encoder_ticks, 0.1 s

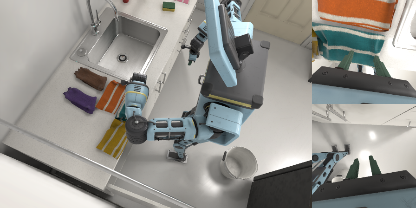R joints 73 83 -128 123 42 -44 51, 176 -414 780, 3 0 -100, 18 -98 0, 30. L joints 96 27 -106 105 82 -73 70, 417 94 963, 8 -1 -100, -15 -99 0, 60. Torso joints 522. Base. Camera 199 672 2173, 7 -43 -90, -95 -31 7
2883,2995,594,3443,2529,1548,2631,30,3142,2360,843,3237,2978,1218,2845,60,522,0,0,2048

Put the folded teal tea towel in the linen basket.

2883,2994,594,3442,2529,1548,2631,30,3136,2359,840,3231,2974,1221,2844,60,522,0,0,2048
